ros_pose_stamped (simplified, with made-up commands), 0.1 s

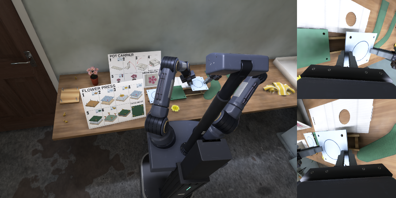R 538 -288 115, -6 48 -88, 9 -87 -48, 13. L 526 -153 116, 5 -48 -88, 10 -87 48, 14. Base. Camera -418 367 1172, 60 -12 -79, -9 -99 9
right_pose: {position: {x: 0.5381, y: -0.2884, z: 0.1154}, orientation: {x: -0.967, y: -0.049, z: 0.016, w: 0.248}}
right_gripper: {position: 0.0131}
left_pose: {position: {x: 0.5260, y: -0.1535, z: 0.1159}, orientation: {x: 0.967, y: 0.053, z: 0.012, w: 0.247}}
left_gripper: {position: 0.0137}
base: {forward: 0.0000, left: 0.0000, turn_left: 0.000}

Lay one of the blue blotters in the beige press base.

right_pose: {position: {x: 0.5382, y: -0.2846, z: 0.1158}, orientation: {x: -0.966, y: -0.050, z: 0.017, w: 0.252}}
right_gripper: {position: 0.0106}
left_pose: {position: {x: 0.5253, y: -0.1568, z: 0.1166}, orientation: {x: 0.967, y: 0.051, z: 0.012, w: 0.251}}
left_gripper: {position: 0.0111}
base: {forward: -0.0016, left: 0.0027, turn_left: -0.002}
